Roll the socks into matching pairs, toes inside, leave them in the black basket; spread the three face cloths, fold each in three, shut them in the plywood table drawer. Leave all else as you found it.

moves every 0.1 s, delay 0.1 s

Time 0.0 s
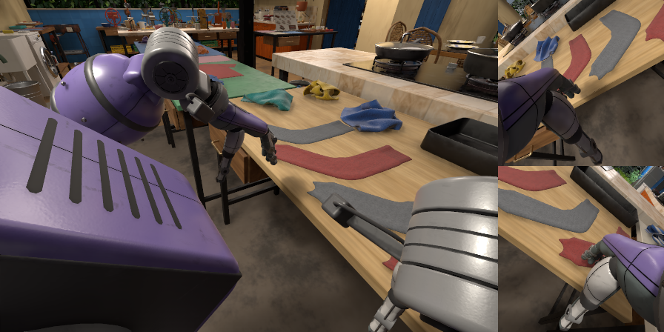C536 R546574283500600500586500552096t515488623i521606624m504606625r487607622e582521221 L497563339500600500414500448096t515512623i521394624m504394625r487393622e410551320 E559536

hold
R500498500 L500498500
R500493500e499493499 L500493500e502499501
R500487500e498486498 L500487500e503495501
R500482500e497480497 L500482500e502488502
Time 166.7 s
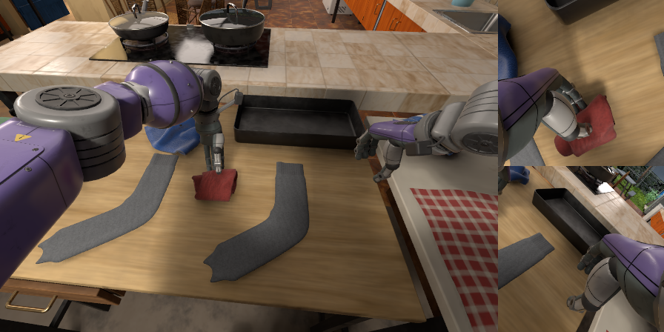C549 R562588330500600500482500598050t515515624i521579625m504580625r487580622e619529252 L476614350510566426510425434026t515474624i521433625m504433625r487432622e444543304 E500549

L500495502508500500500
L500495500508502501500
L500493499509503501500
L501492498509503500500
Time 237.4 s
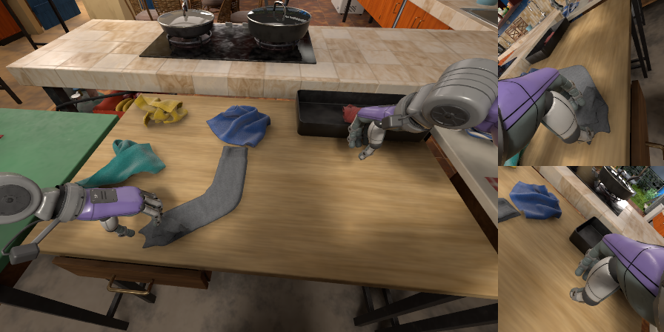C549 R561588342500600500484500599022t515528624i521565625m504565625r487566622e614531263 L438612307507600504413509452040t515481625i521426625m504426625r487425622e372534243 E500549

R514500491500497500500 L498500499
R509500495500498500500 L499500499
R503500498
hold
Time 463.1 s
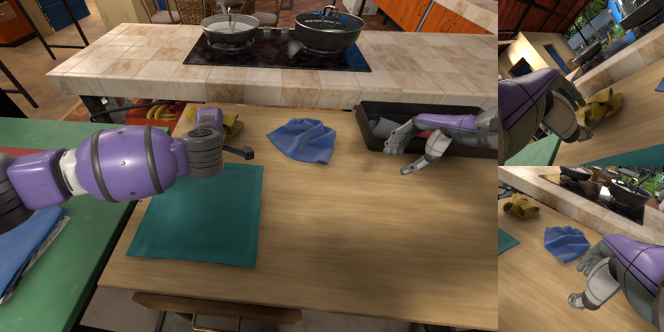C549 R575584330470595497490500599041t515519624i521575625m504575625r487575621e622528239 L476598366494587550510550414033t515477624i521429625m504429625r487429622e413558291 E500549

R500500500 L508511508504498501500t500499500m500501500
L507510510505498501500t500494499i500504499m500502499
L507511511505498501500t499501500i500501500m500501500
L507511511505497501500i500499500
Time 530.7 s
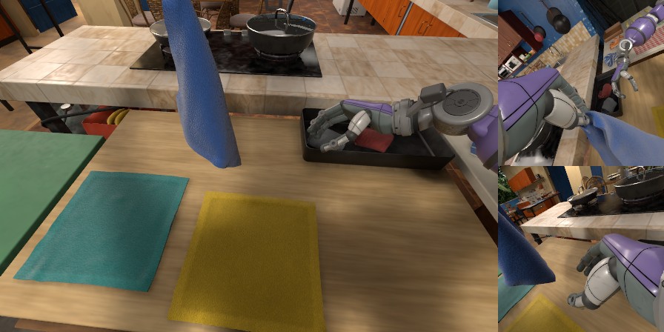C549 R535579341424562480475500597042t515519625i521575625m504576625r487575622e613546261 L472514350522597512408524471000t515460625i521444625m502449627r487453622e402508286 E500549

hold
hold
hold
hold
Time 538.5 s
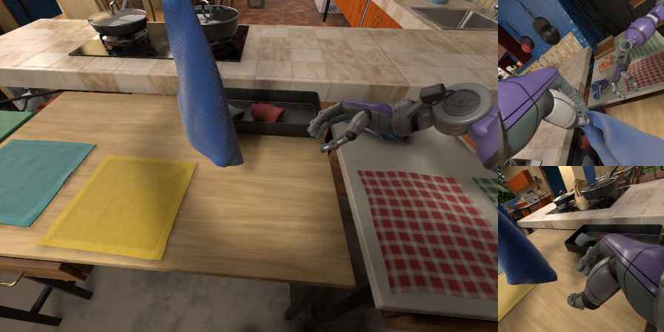C549 R535579341424562480475500597042t515519625i521575625m504576625r487575622e613546261 L472514350522597512408524471000t515460625i521444625m502449627r487453622e402508286 E500549

hold
hold
hold
hold
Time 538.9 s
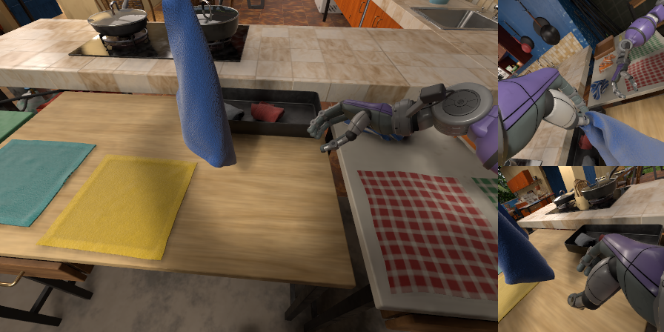C549 R535579341424562480475500597042t515519625i521575625m504576625r487575622e613546261 L472514350522597512408524471000t515460625i521444625m502449627r487453622e402508286 E500549

hold
hold
hold
hold
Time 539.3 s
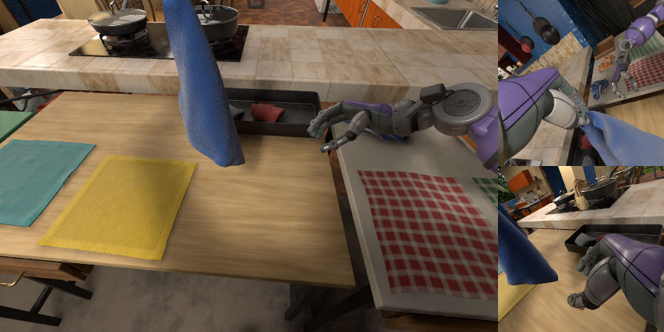C549 R535579341424562480475500597042t515519625i521575625m504576625r487575622e613546261 L472514350522597512408524471000t515460625i521444625m502449627r487453622e402508286 E500549

hold
hold
hold
hold
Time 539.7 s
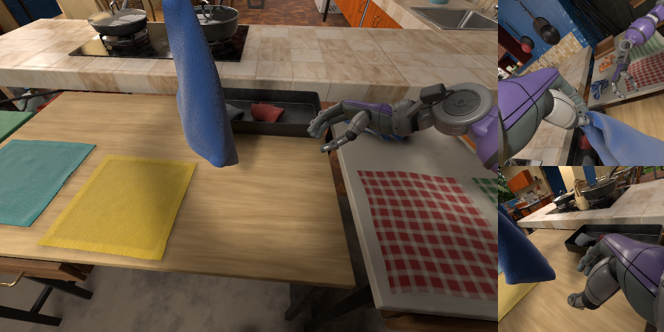C549 R535579341424562480475500597042t515519625i521575625m504576625r487575622e613546261 L472514350522597512408524471000t515460625i521444625m502449627r487453622e402508286 E500549

hold
hold
hold
hold
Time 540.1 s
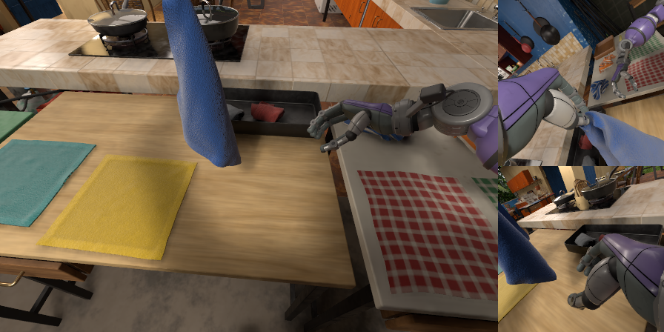C549 R535579341424562480475500597042t515519625i521575625m504576625r487575622e613546261 L472514350522597512408524471000t515460625i521444625m502449627r487453622e402508286 E500549

hold
hold
hold
hold
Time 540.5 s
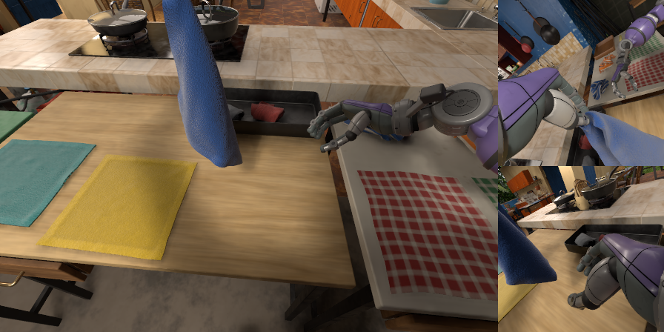C549 R535579341424562480475500597042t515519625i521575625m504576625r487575622e613546261 L472514350522597512408524471000t515460625i521444625m502449627r487453622e402508286 E500549

hold
hold
hold
hold
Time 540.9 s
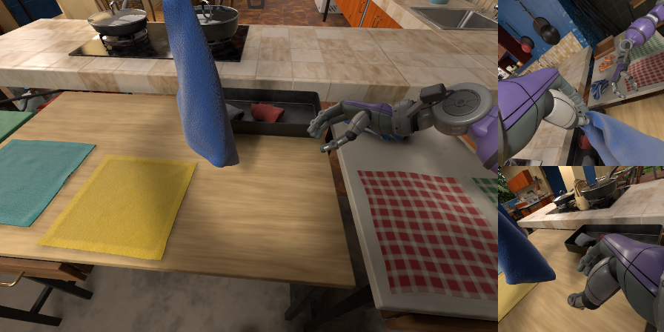C549 R535579341424562480475500597042t515519625i521575625m504576625r487575622e613546261 L472514350522597512408524471000t515460625i521444625m502449627r487453622e402508286 E500549

hold
R500500500500500501500 L500500498500502500500
R500500500500499501500 L499500496501505500500
R500500500499498502500 L499500495501507500500
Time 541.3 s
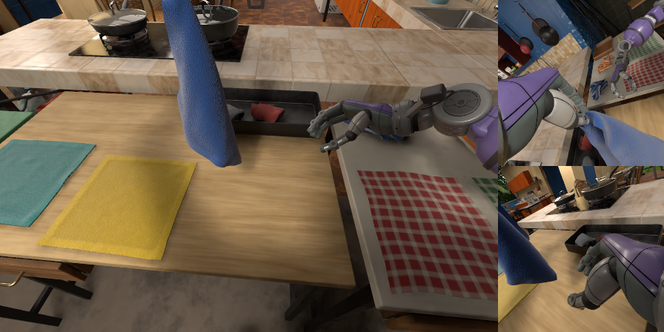C549 R535579341424561480475500597042t515519625i521575625m504576625r487575622e613546261 L472514350522597512407524473000t516460625i521444625m502449627r487453622e402508286 E500549

R499500500 L499500494500507500500
R499501501499499502500 L499501494500507501500
R499500500500498503500 L499501494501508501500
R498500500500498503500 L499501493501509500500
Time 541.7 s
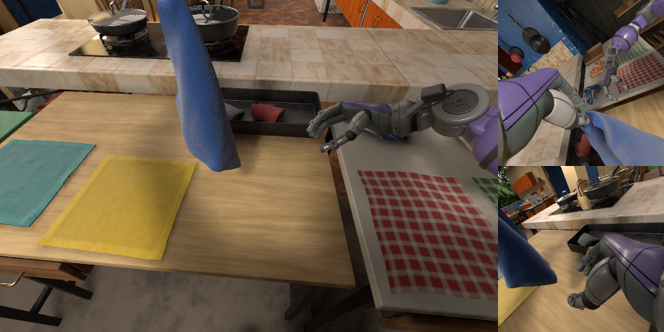C549 R535579341422559478473501596042t515519625i521575625m504576625r487575622e612547262 L471514347522597510404524483000t516460625i521444626m502449627r487453622e403509287 E500549

R498500500499499502500 L498501492500509500500
R498500501499498502500e496511501 L498501492500509501500
R498500501499498503500e494516501 L499501492501510501500
R497501500499498503500e494516501 L499501492501511501500
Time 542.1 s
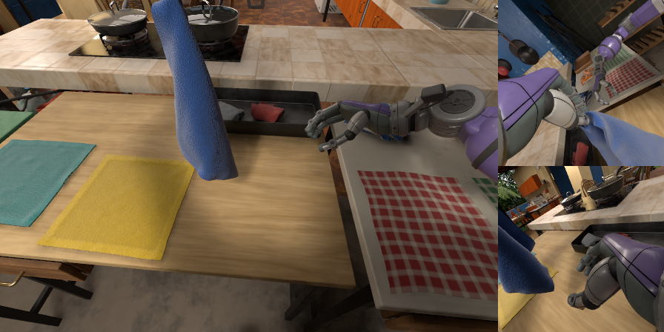C549 R534578341421556475470500595042t515519625i521575625m504576625r487575622e611550263 L471515344523597508403523497000t516460625i521444626m502450627r487453622e403510288 E500549

R497500500499498503500 L499501492501511501500
R496500500499498504500e494513502 L498501491501511501500
R496500501499498504500e493514502 L498501491501511500500
R495501500499498503500e493513502 L498501491501512500500
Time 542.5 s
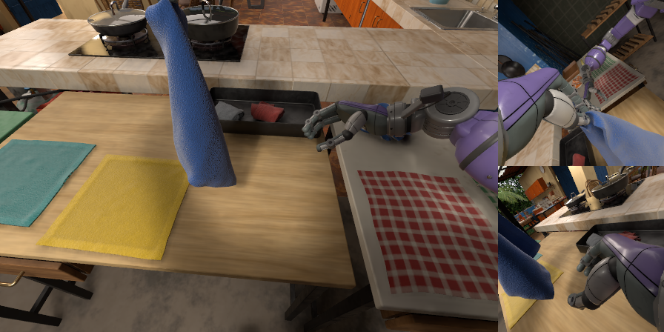C549 R532578341419551471467500594042t515519625i521575625m504576625r487575622e609556263 L470515340523597506403522514000t516460625i521444626m502450627r487453622e405510289 E500549

R494500500499498503500e494510502 L498501491501512501500
R494500500499498503500e493509503 L499501490501512501500
R493500500498498503500e493510503 L499501490501512500500
R492500501498498503500e492510504 L499501490501513500500
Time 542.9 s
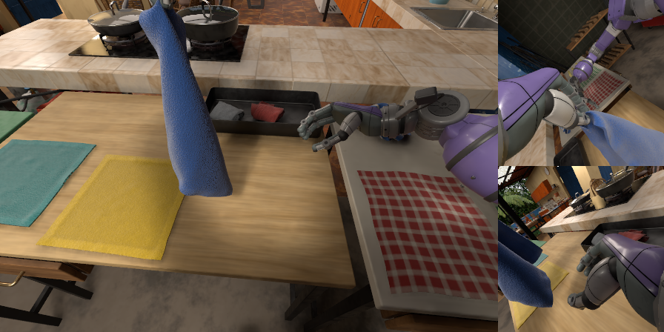C549 R530578341417547468464500593042t515519625i521575625m504576625r487575622e606561264 L469516335523597504408521532000t516460625i521444626m502450626r487453622e406511290 E500549

R491500500499498504500e493509504 L498502491501512501500
R491499500499498504500e493507503 L498501491501512501500
R491500500499498503500e492507504 L498501490501512500500
R490499501499498503500 L499501490501512500500
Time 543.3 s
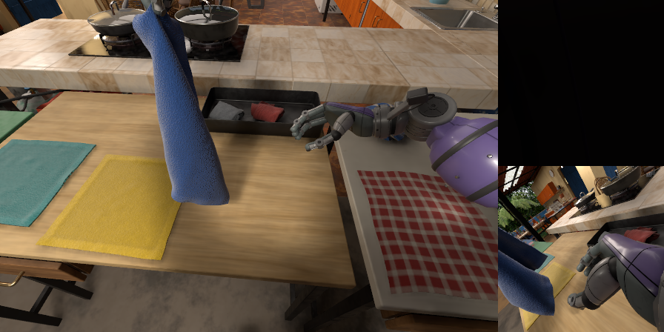C549 R526578341416541465461500592042t515519625i521575625m504576625r487575622e602565266 L468517331523597502415520549000t517460625i521444626m503450626r487453622e408511292 E500549

R489500500498498503500 L499501490501513500500
R489500500498498503500 L498501491501512500500
R489499500499498503500 L498501491501512500500
R488499500499498503500 L498501491501512500500
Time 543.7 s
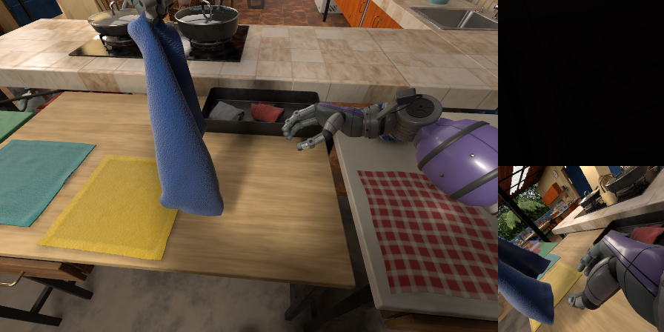C549 R521578341415536461458500591042t515519625i521575625m504576625r487575622e599567268 L468517327524597499426519565000t517459625i521443626m503451626r487453622e410512293 E500549

R488499500499499503500 L499501491501511500500e502499500
R489500500498499503500 L499501491501511500500e501497499
R488500500498498503500 L498501491502511500500e501499500
R488499500499498503500 L499501491501511500500e503501502
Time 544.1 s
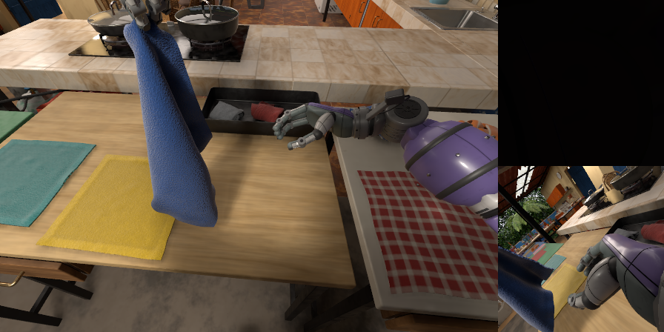C549 R516577341415532458456501590042t515519625i521575625m504576625r487575622e596569270 L467517323524597497438517577000t517459625i521443626m503451626r487453622e411512293 E500549

R488499501499498503500 L499501492501511499500e501496499
R488500500498499503500 L498501493501510499500e499489497
R488499500498499502500 L498501493501509500500e497486493
R488498500499499502500 L499500492501509500500e499485495
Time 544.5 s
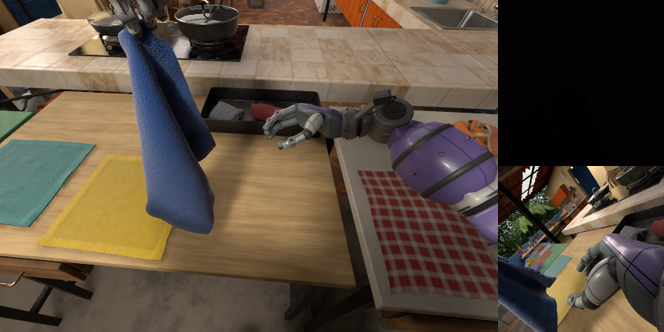C549 R511577341415527455454501589042t515519625i521575625m504576625r487575622e592571272 L466518319524597495451516586000t518459625i521443626m503451626r487453622e411510293 E500549

R489500500499499502500 L499501493501508500500e499486495
R490500500499499502500 L499500494501507500500e499485494
R490500500499498502500 L499501495500507499500e500486494
R491499500 L499500495500507499500e501488495
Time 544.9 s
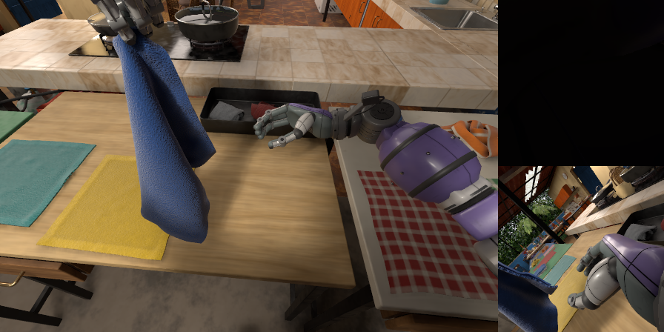C549 R506576341415524453452501588042t515519625i521575625m504576625r487575622e589572274 L466519316523597493462515591000t518459625i521443626m503452626r487453622e410504290 E500549

R492499500500499501500 L499500496501505500500e501490496
R495500500 L500500497501503500500e500493497
L500500499
hold
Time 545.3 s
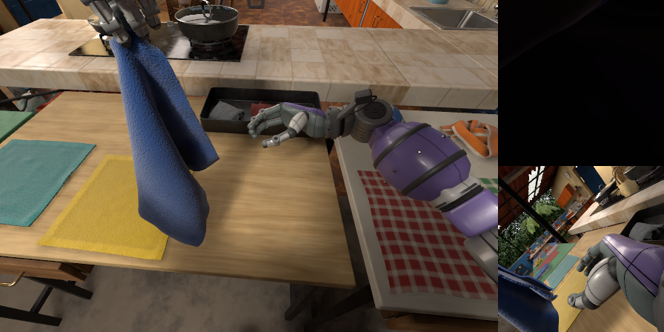C549 R503576341415522452451500587042t515519625i521575625m504576625r487575622e587573276 L466519315524597493468515594000t518459625i521443626m503452626r487453622e410499288 E500549

hold
hold
hold
hold
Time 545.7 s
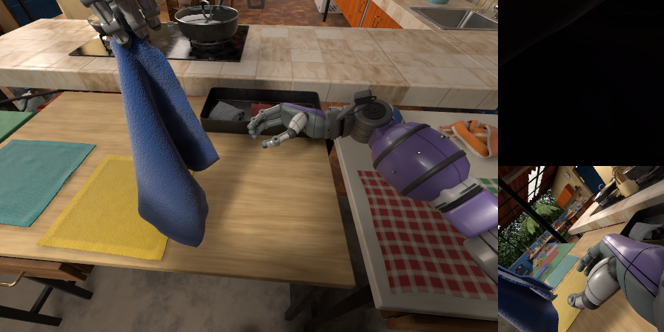C549 R503576341415522452451500587042t515519625i521575625m504576625r487575622e587573276 L466519315524597493468515594000t518459625i521443626m503452626r487453622e410499288 E500549

hold
hold
hold
hold
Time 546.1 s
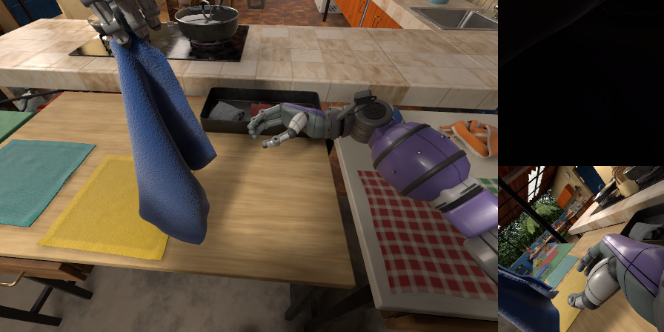C549 R503576341415523452451500587042t515519625i521575625m504576625r487575622e587573276 L466519315524597493468515594000t518459625i521443626m503452626r487453622e410499288 E500549

hold
hold
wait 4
R496500499t500504500i500497500m500496500r500496500
R492500497t500505499i500498500m500499500
